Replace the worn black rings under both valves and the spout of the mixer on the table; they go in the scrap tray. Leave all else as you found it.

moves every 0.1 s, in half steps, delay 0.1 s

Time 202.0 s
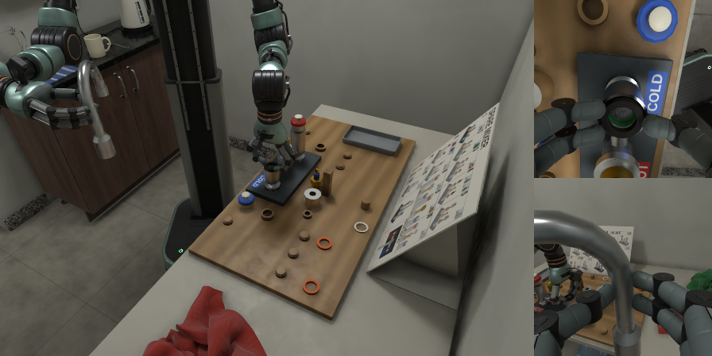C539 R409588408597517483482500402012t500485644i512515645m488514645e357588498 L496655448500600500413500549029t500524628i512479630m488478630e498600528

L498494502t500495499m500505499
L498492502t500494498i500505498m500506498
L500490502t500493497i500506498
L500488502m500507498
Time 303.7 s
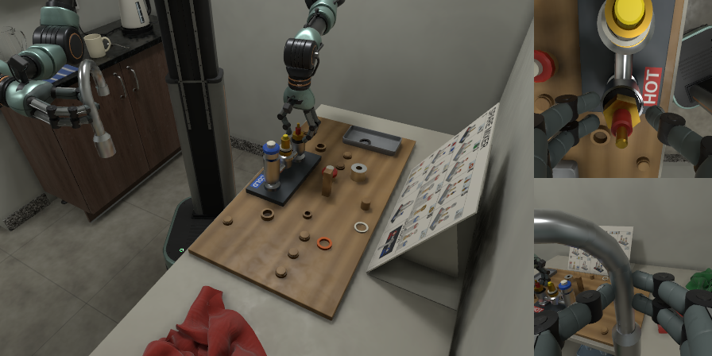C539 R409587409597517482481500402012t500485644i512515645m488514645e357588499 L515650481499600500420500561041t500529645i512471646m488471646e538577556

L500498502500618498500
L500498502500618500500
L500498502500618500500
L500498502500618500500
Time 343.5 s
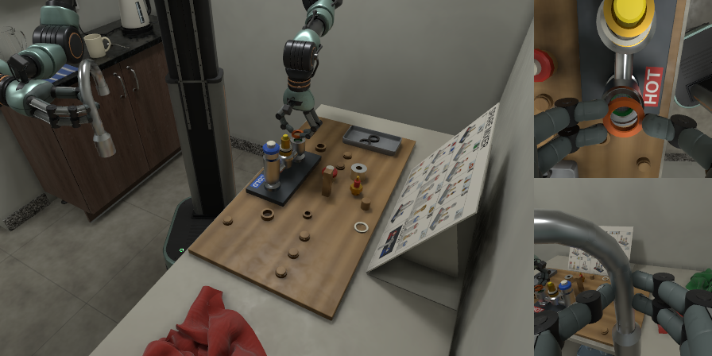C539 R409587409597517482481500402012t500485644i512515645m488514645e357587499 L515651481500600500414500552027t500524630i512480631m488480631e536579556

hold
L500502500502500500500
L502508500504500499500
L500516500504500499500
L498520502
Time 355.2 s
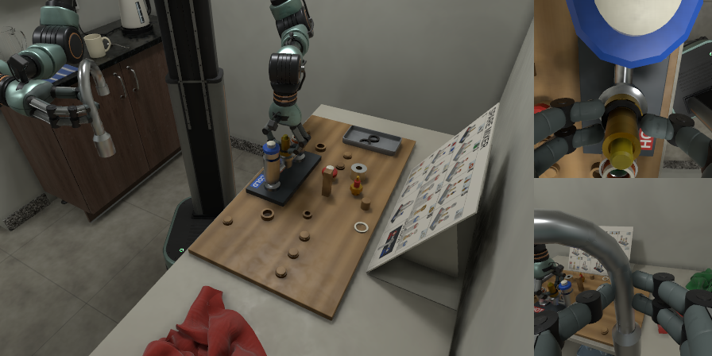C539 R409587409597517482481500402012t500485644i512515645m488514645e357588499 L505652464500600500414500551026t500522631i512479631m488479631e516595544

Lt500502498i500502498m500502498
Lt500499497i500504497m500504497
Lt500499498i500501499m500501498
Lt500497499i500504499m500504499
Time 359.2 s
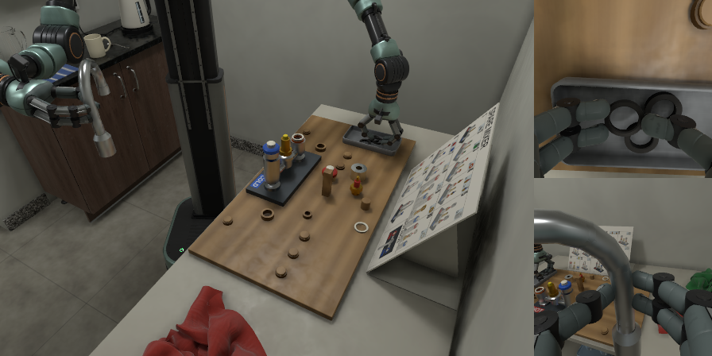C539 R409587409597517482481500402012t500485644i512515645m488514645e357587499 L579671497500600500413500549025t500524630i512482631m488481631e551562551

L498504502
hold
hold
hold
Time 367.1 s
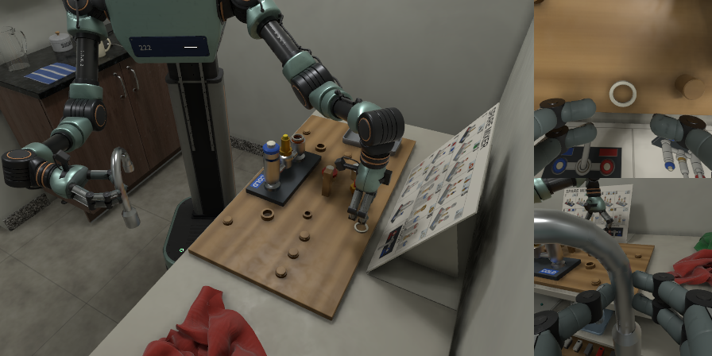C539 R409640409597517482481500402012t500485644i512515645m488514645e357640499 L551663411499600500552501586043t500531630i512471631m488471631e525616486

L496552503
L496548503
L499538504
L499524504
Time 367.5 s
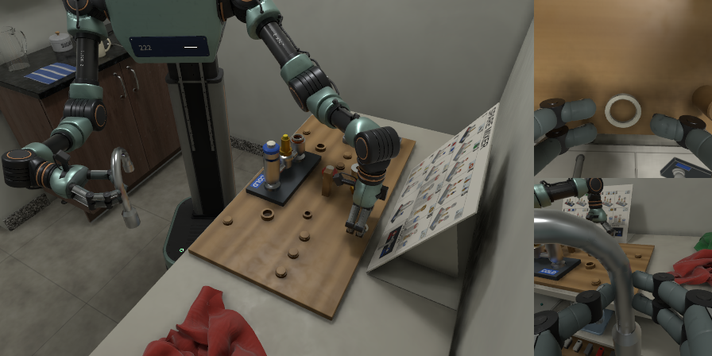C539 R409640409597517482481500402012t500485644i512515645m488514645e357640499 L550674411499600500552500586043t500531630i512471631m488471631e523618486

L498512502
hold
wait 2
Lt500495500i500509500m500509500
Lt500492500i500512500m500512500
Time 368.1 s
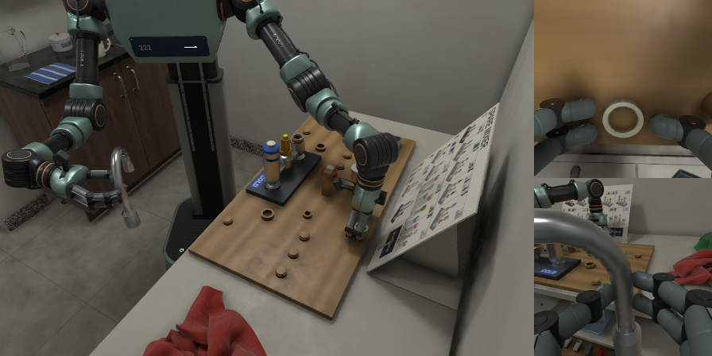C539 R409640409597517482481500402012t500485644i512515645m488514645e357640499 L550675411500600500552501586043t500531630i512471631m488471631e522618486

Lt500487500i500512500m500513500
Lt500489499i500506499m500506499
Lt500500499i500505499m500501499
Lt500502498i500503498m500504498
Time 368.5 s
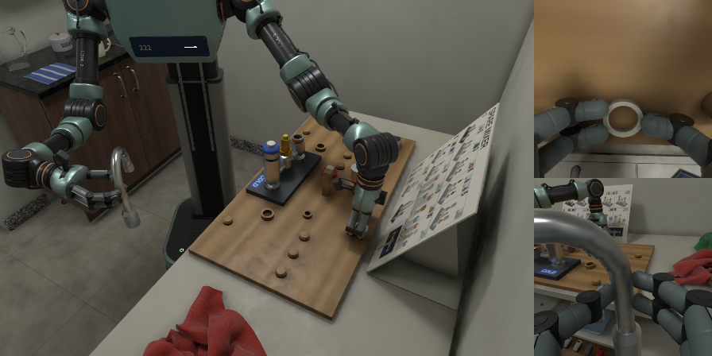C539 R409640409597517482481500402012t500485644i512515645m488514645e357640499 L550675411500600500552501586025t500523631i512480632m488480632e523618486

Lt500501497i500506497m500506497
Lt500499498i500504498
L499496504t500495498i500505498m500506498
L499494504i500504499m500505499
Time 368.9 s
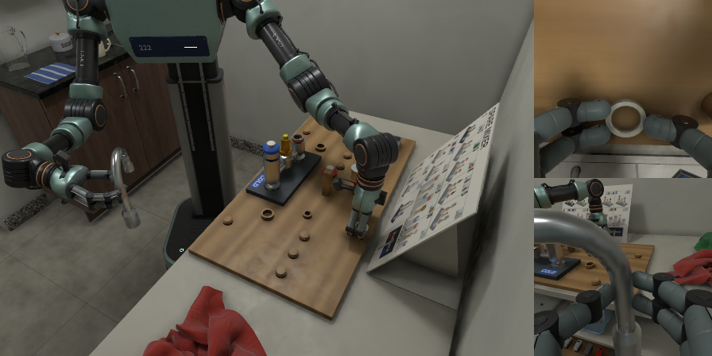C539 R409640409597517482481500402012t500485644i512515645m488514645e357640499 L550675411500600500552500586025t500525629i512482630m488483630e522618486

hold
L498494502
L498490502
L498488502
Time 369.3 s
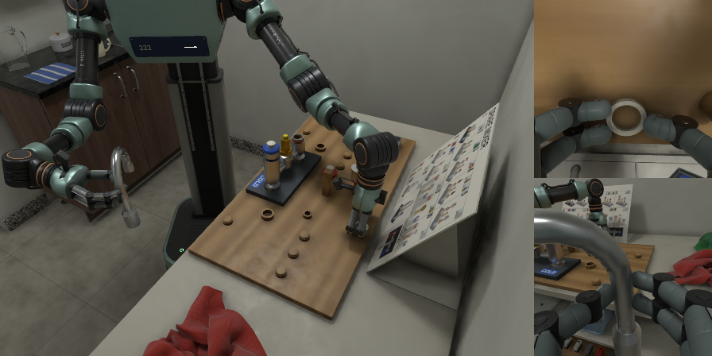C539 R409640409597517482481500402012t500485644i512515645m488514645e357640499 L550675411500600500552500586025t500525629i512483631m488483631e523618486

L498488502
hold
hold
hold
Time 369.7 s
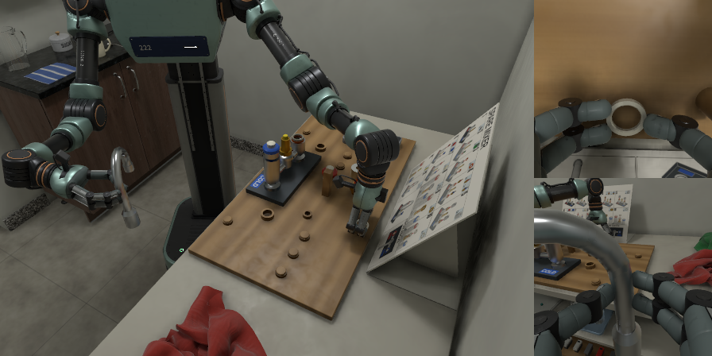C539 R409640409597517482481500402012t500485644i512515645m488514645e357640499 L551673411500600500552500586025t500525629i512483631m488483631e523618486

R498494502 L498494502
R498488502e499488496 L497488505e497490496
R498476502e499476496 L499476504e497478496
R498466502e499466496 L499466504e497466496
R499456504e499458496 L498456502e497458494
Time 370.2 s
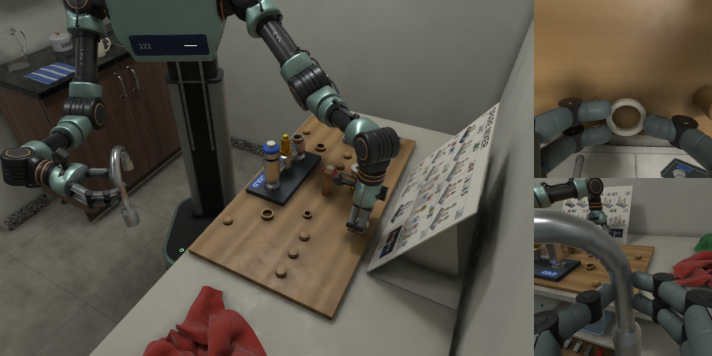C539 R409637409597517482481500402012t500485644i512515645m488514645e357636499 L551670411500600500552500586025t500525629i512483631m488483631e523614486

R499446504e499454496 L496446503e497454494
R498446502e499454496 L499446504e497454496
R498452502e499454496 L499452504e497456496
R498454502e499454496 L498452502e497454494
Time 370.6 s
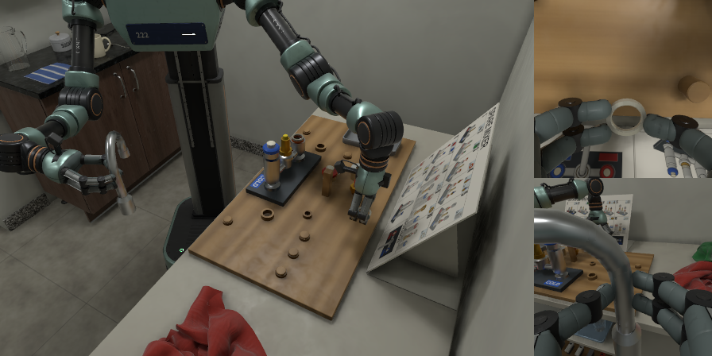C539 R409628409597517482481500402012t500485644i512515645m488514645e357630499 L551661411500600500552501586025t500525629i512483631m488483631e523607486

R498456502e499454496 L496456503e497454494
R498456502e499454496 L497456505e497454494
R498454502e499454496 L499454504e497454496
R499456504e499456496 L498456502e497454494
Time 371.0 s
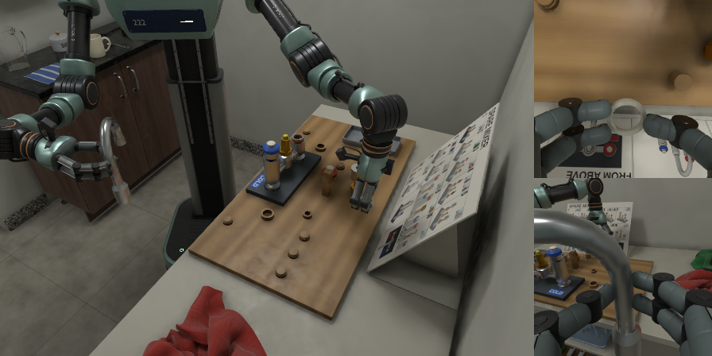C539 R409617409597517482481500402012t500485644i512515645m488514645e357618499 L550651411500600500552500586025t500525629i512483631m488483631e523596486

R499456504e499456496 L498454502e497454494
R498454502e499454496 L498454502e497454494
R496456503e499454496 L499454504e497454496
R496458503e499454496 L497456505e497456496
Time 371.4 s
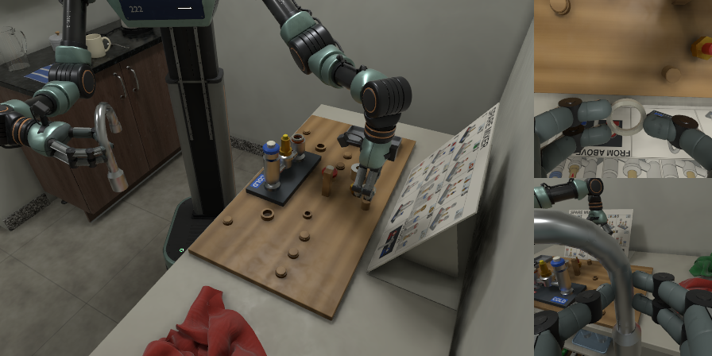C539 R409609409597517482481500402012t500485644i512515645m488514645e357612499 L551643411500600500552501586025t500525629i512483631m488483631e523589486

R498454502e499454496 L497454505e497454494
R498452502e501454496 L498454502e497454494
R499454504e499456496 L498454502e497454494
R499458504e499456496 L499456504e497456494
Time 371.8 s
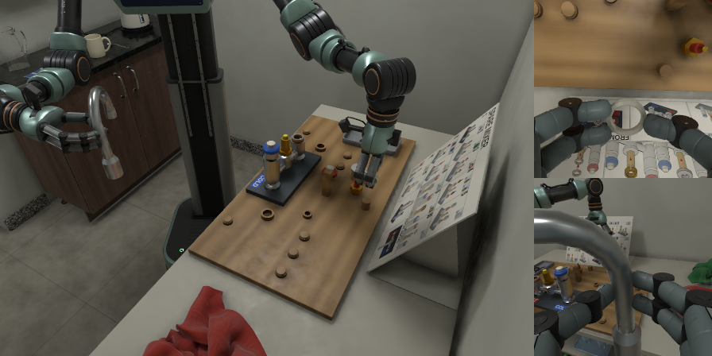C539 R409599409597517482481500402012t500485644i512515645m488514645e357600499 L551633411500600500552501586025t500525629i512483631m488483631e523578486

R498458502e499456496 L497456505e497456494
R498456502e499454496 L499456504e497456494
R496460503e499456496 L498460502e495456495
R497466505e500456498 L498468502e495456495
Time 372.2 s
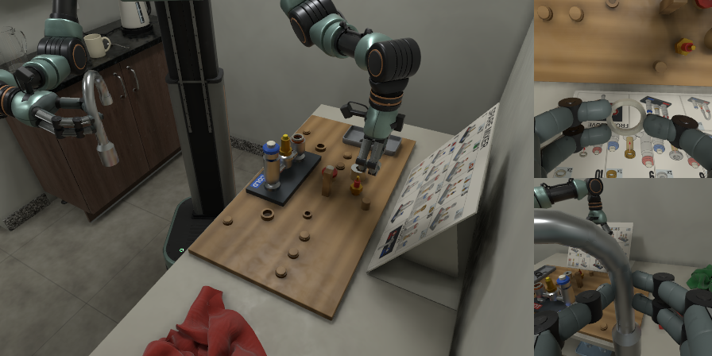C539 R409591409597517482481500402012t500485644i512515645m488514645e357592499 L551624411500600500552500586025t500525629i512483631m488483631e523569486

R499480504e500468498 L496480503e495470495
R498490502 L497490505
R498496502
hold
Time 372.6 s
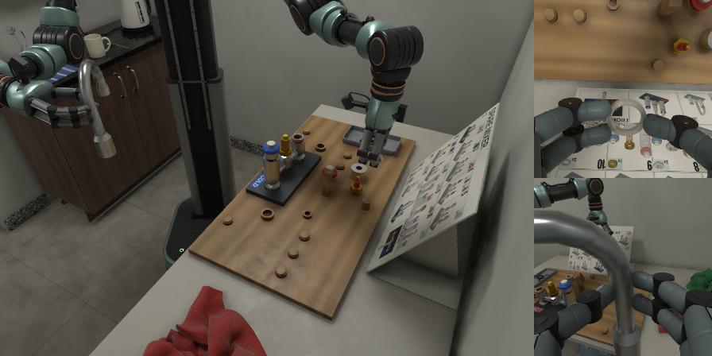C539 R409588409597517482481500402012t500485644i512515645m488514645e357588499 L550621411500600500552500586025t500525629i512483631m488483631e523566486

hold
hold
L482494523500482498500
L461496547500464498500
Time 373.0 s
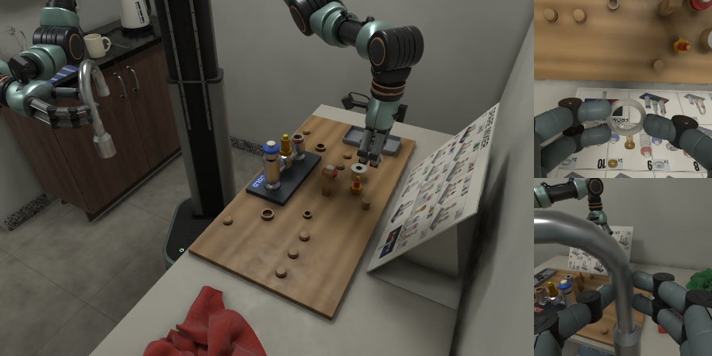C539 R409588409597517482481500402012t500485644i512515645m488514645e357588499 L550621411500600500551501586025t500525629i512483631m488483631e523566486

L443504569500446500500
L435508580500436500500t500494498i500505497m500506497
L428516587500430500500t500493498i500506497
L428520587500430502500
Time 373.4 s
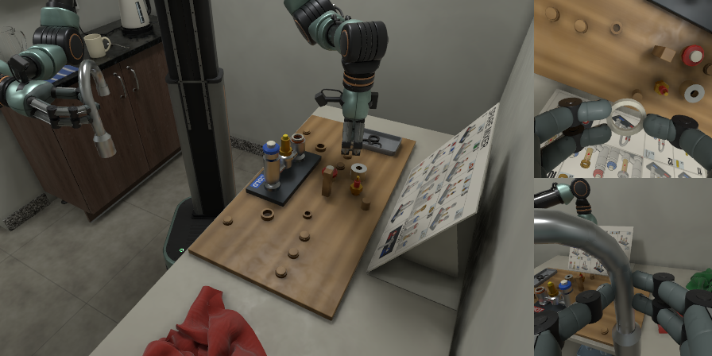C539 R409587409597517482481500402012t500485644i512515645m488514645e357588499 L538623425501600499513500599025t500525630i512483631m488483631e526577502

L428524587500428502500
L429522585500428502500
L427522585500426502500
L427522585500428502500
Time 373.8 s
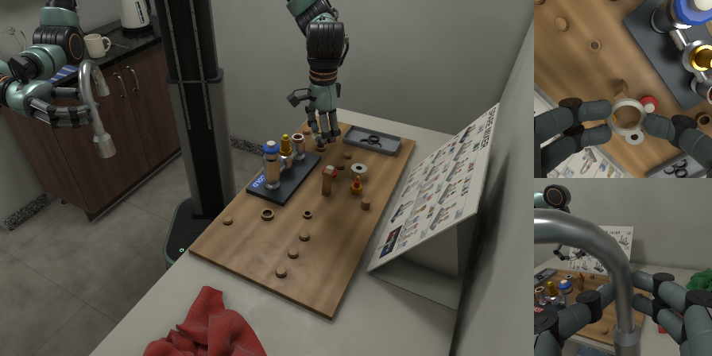C539 R409588409597517482481500402012t500485644i512515645m488514645e357588499 L523628443501600499462501592025t500525630i512483631m488484631e529584520

L429526585500430502500
L435530580500434502500
L444530566500444502500
L459522548500458500500
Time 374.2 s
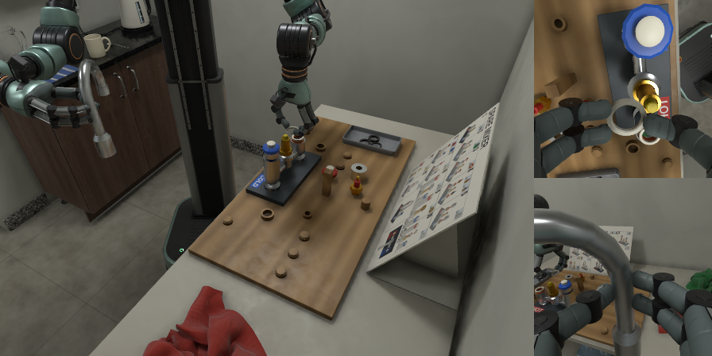C539 R409587409597517482481500402012t500485644i512515645m488514645e357588499 L509634460500600499423501564025t500525630i512483631m488484631e527589536

L478512526502476500500
L491504510
hold
hold
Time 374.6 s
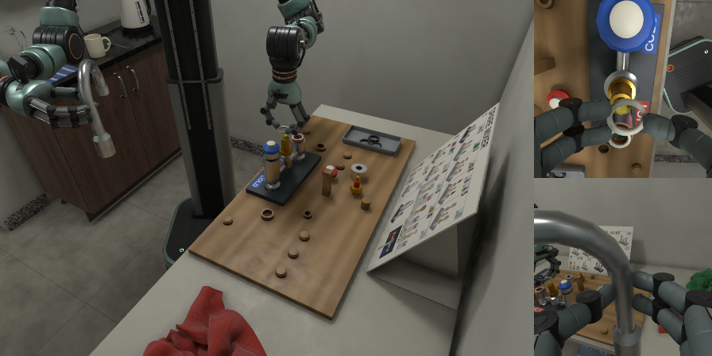C539 R409588409597517482481500402012t500485644i512515645m488514645e357588499 L505637465501600500414500551025t500525630i512483631m488484631e523592541

hold
hold
L504504501505500505500
L508510499510500509500
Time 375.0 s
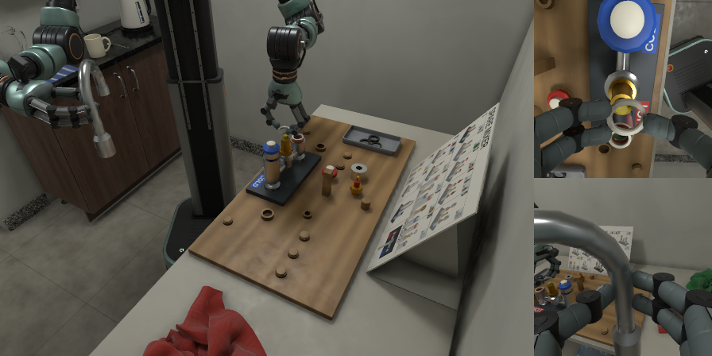C539 R409587409597517482481500402012t500485644i512515645m488514645e357588499 L505637465500600501414500552025t500525630i512483631m488484631e523591541

L506518499
L502524500
L499518504
hold
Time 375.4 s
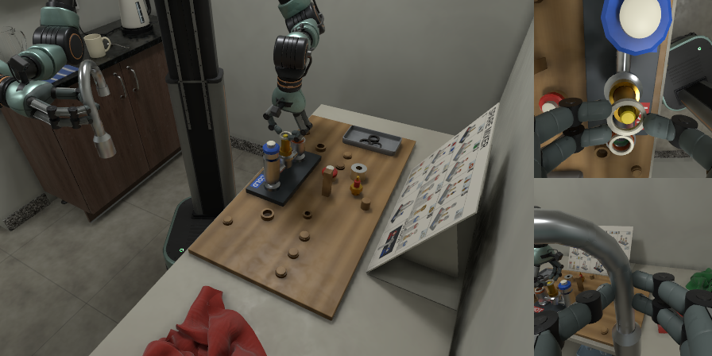C539 R409588409597517482481500402012t500485644i512515645m488514645e357588499 L506642464496600505414494551025t500525630i512483631m488484631e523591539

hold
hold
hold
hold
L500498500
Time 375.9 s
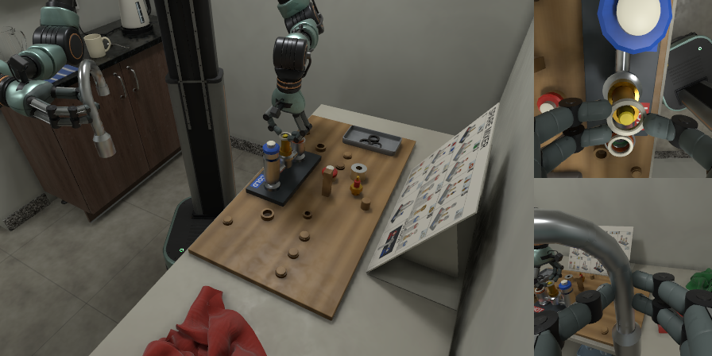C539 R409587409597517482481500402012t500485644i512515645m488514645e357588499 L506642464497600505414495552025t500525630i512483631m488484631e522592540

hold
hold
hold
L498500502
L498502502
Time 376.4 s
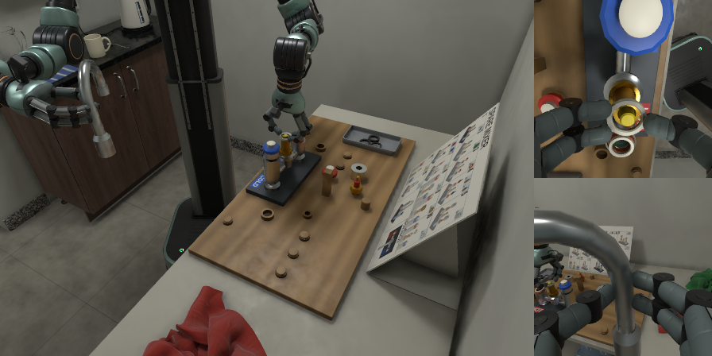C539 R409587409597517482481500402012t500485644i512515645m488514645e357588499 L506642464497600505414495552025t500525630i512483631m488484631e522592540

L498508502
L499514504
L499524504
L498532502
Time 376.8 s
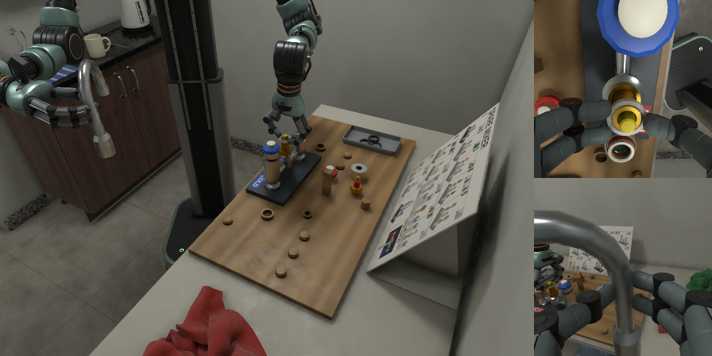C539 R409587409597517482481500402012t500485644i512515645m488514645e357588499 L506645464497600505414495552025t500525630i512483631m488484631e521592540

L498534502
L500528502t500494497i500503499m500504498
L500514502
hold
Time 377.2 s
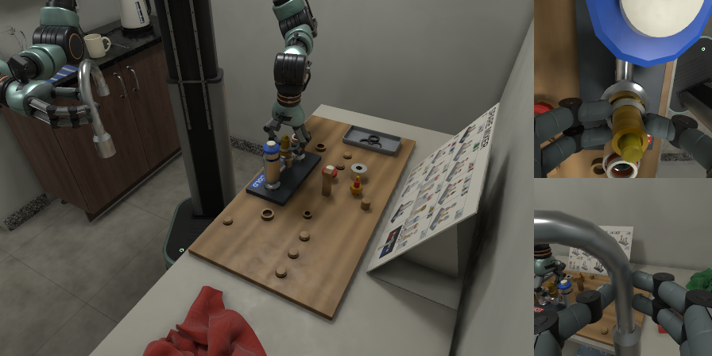C539 R409587409597517482481500402012t500485644i512515645m488514645e357588499 L506651464497600505414495552025t500525630i512483631m488483631e518594541

L498498502
hold
Lt500496498i500503499m500503499
Lt500499500i500501500m500501500
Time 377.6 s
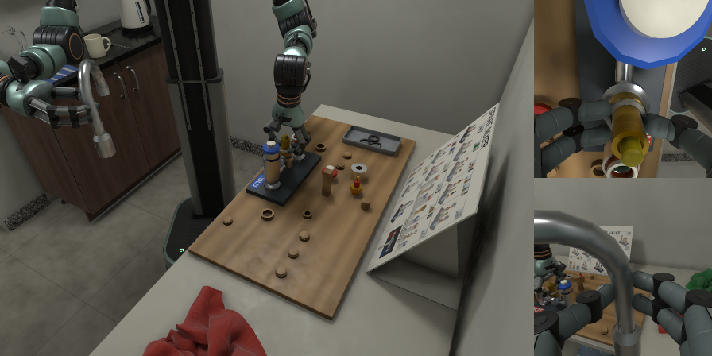C539 R409587409597517482481500402012t500485644i512515645m488514645e357588499 L506652464497600505414495552025t500525630i512483631m488483631e517594541

L500496502t500501500i500499500m500499500
L500494502t500502500i500498500m500498500
L500494502t500504500i500496500m500496500
L498494502498500500500t500508500i500489500m500489500
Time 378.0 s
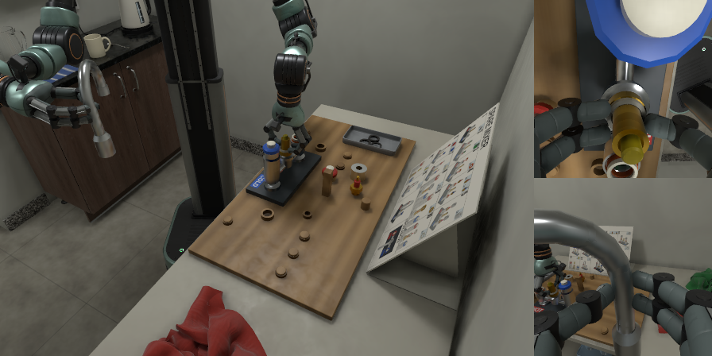C539 R409587409597517482481500402012t500485644i512515645m488514645e357588499 L506651464497600505414495552027t500526630i512482631m488482631e518594541

L498492502498500498500t500505500m500489500
L499476504495500495500t500502500
L499460506491500493500t500499499
L504452513
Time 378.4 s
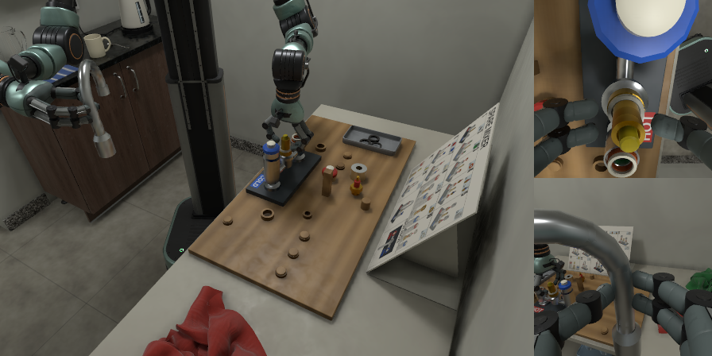C539 R409588409597517482481500402012t500485644i512515645m488514645e357588499 L506647464500600501414499552042t500531630i512472631m488471631e519593543

L513458526
L527486552m500500499
L537516573
L534532571
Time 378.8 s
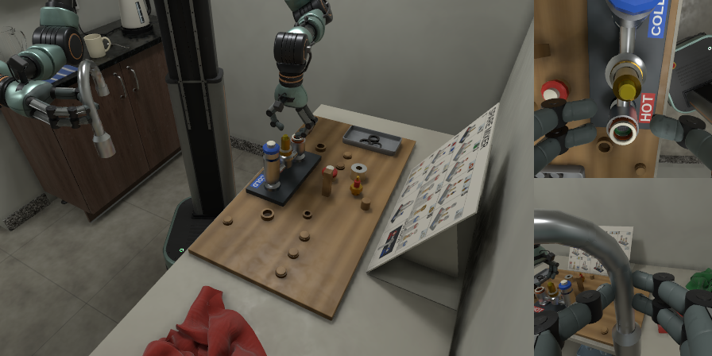C539 R409588409597517482481500402012t500485644i512515645m488514645e357588499 L510643472500600500414500552042t500530629i512471631m488471631e529587547

L525530553
L513518528
hold
hold
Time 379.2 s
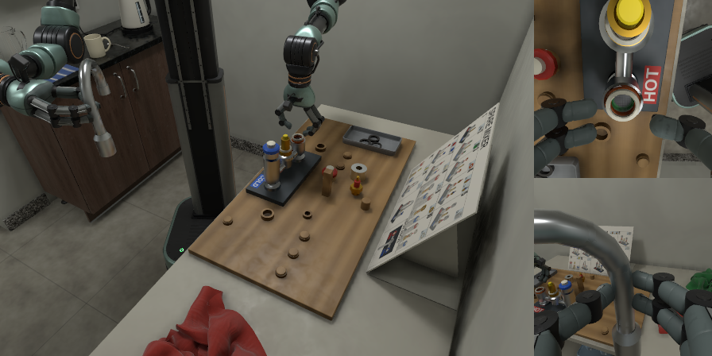C539 R409587410597517482481500402012t500485644i512515645m488514645e357588499 L515648481500600500414500552042t500530629i512471631m488471630e539576556

L498498500
L498500502
L498510502
L498522502
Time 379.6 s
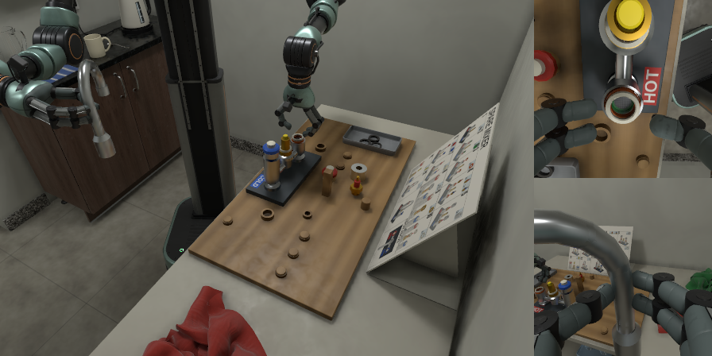C539 R409587409597517482481500402012t500485644i512515645m488514645e357588499 L515649480500600500414500552042t500530629i512471631m488471630e538577556

L498524502
L496520503
L498510502
hold
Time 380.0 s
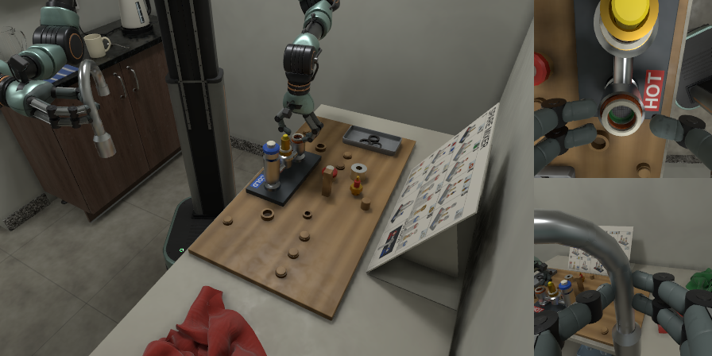C539 R409588409597517482481500402012t500485644i512515645m488514645e357588499 L515654480500600500414500552042t500530629i512471631m488471630e534581557

hold
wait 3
Lt500491500i500509499m500508500
L498498502t500487500i500512499m500512500
Li500512499m500512500
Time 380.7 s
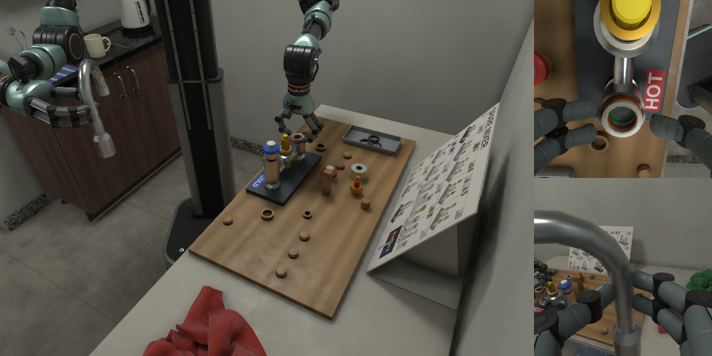C539 R409587409597517482481500402012t500485644i512515645m488514645e357588499 L515654480500600500414500552040t500529629i512472631m488472630e534581557

Lt500492500i500505500m500505500
Lt500504499i500501499m500501499
Lt500502498i500503498m500503498
Lt500499497i500505497m500505497
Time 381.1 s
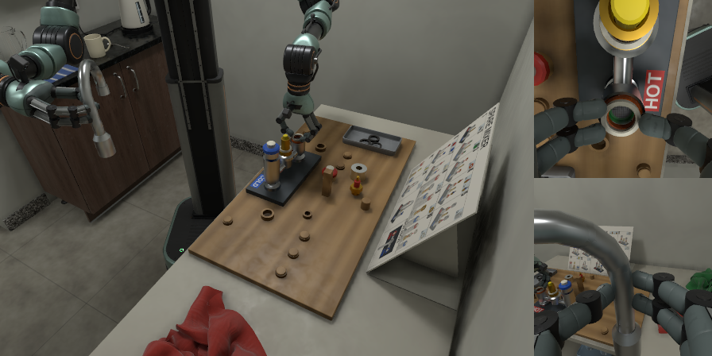C539 R409587409597517482481500402012t500485644i512515645m488514645e357588499 L515653480500600500414500552026t500522630i512479632m488478632e534581557

Lt500496498i500506498m500506498
Lt500495498
L498496502t500494498i500506498m500506498
L498494502t500493498
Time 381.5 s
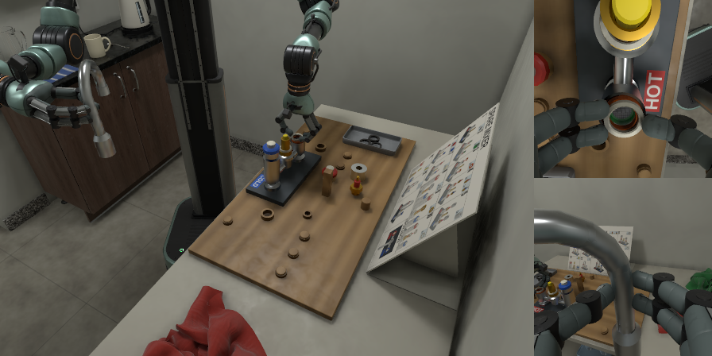C539 R409587409597517482481500402012t500485644i512515645m488514645e357588499 L515653480500600500414500552026t500524629i512481630m488481630e534581557

L500492502i500506498m500506498
L500492502t500493497
L498490502
L496480499
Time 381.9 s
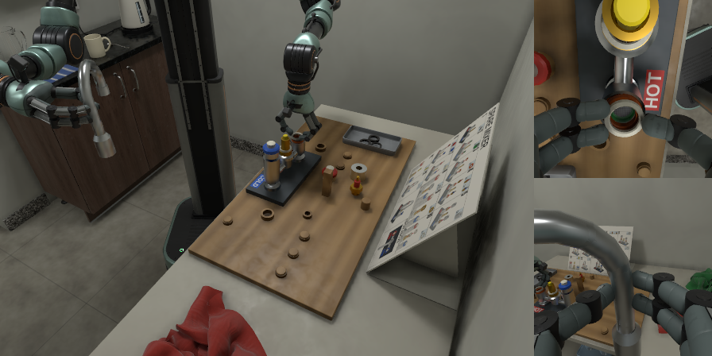C539 R409587409597517482481500402012t500485644i512515645m488514645e357588499 L515652480500600500414500552025t500524630i512482631m488481631e535580557

L493462493
L486444480
L478430465
L472434456
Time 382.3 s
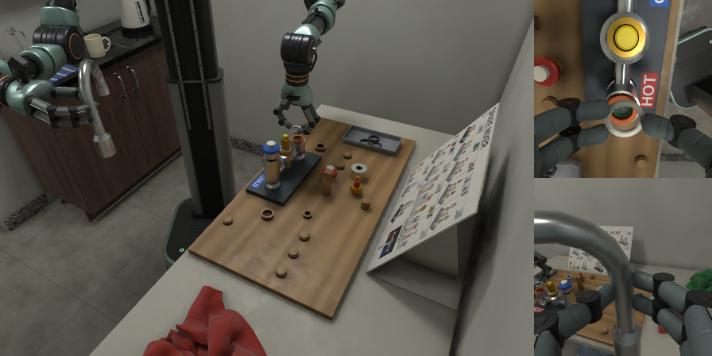C539 R409587409597517482481500402012t500485644i512515645m488514645e357588499 L512642476500600500414500552025t500524630i512482631m488481631e538579552

L468452455
L471478458
L473498460
L481506473
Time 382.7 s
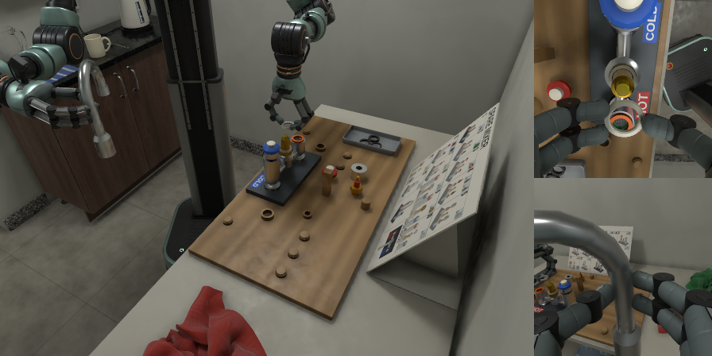C539 R409587409597517482481500402012t500485644i512515645m488514645e357588499 L507636467500600500414500552025t500524630i512482631m488481631e530586545

L490504488
hold
hold
hold
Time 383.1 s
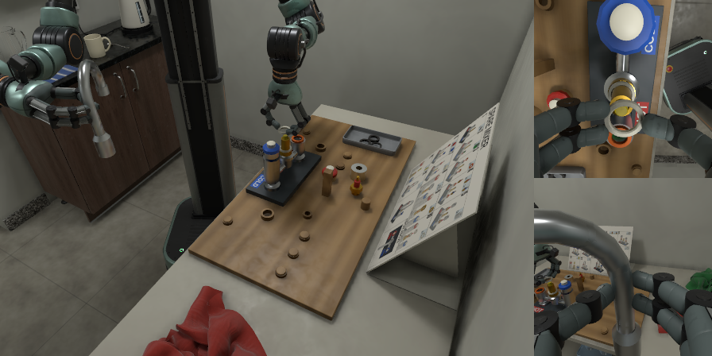C539 R409587409597517482481500402012t500485644i512515645m488514645e357588499 L505637464500600500414500552025t500524630i512482631m488481631e523591541

hold
hold
L499500504
hold
hold
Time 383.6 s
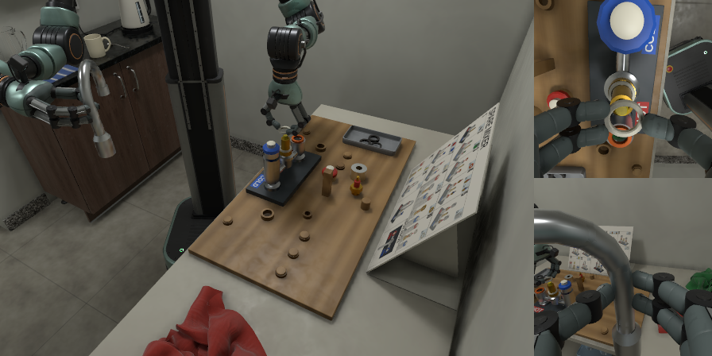C539 R409588409597517482481500402012t500485644i512515645m488514645e357588499 L505637464500600500414500552025t500524630i512482631m488481631e523591541

hold
L502502500502500502500
L504510499503500504500
L502518500
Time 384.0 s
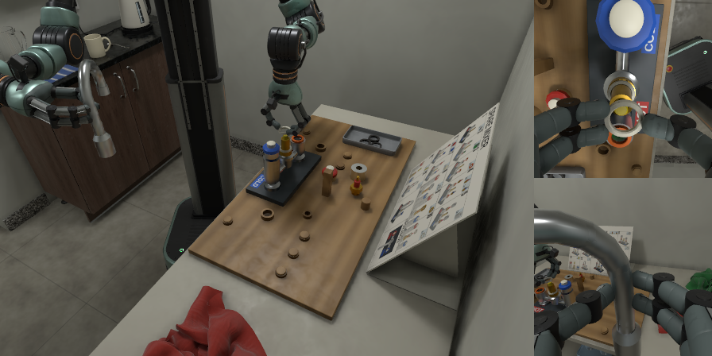C539 R409587409597517482481500402012t500485644i512515645m488514645e357588499 L506638464499600501414499552025t500524630i512482631m488481631e523591541

L500524502
L498518502
L499506504500500500500
hold
